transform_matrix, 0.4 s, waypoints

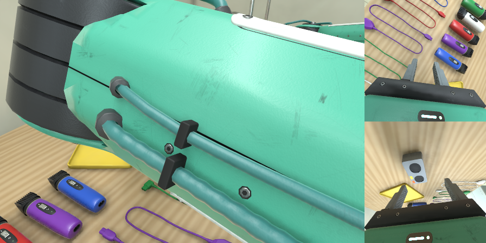R 639 -411 99, -7 50 -87, -99 -12 1, 90. L 593 -65 118, -1 55 -83, 97 21 13, 38. Camera 347 295 439, 31 -80 -51, -93 -37 1
right matrix: 0.102 -0.992 -0.067 0.639 -0.859 -0.122 0.497 -0.411 -0.501 0.007 -0.865 0.099; gripper: 0.090
left matrix: -0.248 0.969 -0.006 0.593 0.808 0.210 0.550 -0.065 0.534 0.131 -0.835 0.118; gripper: 0.038

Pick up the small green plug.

right matrix: 0.102 -0.993 -0.067 0.658 -0.859 -0.122 0.498 -0.417 -0.502 0.007 -0.865 0.074; gripper: 0.087
left matrix: 0.094 0.988 0.122 0.577 0.751 -0.151 0.643 -0.098 0.654 0.031 -0.756 0.069; gripper: 0.037
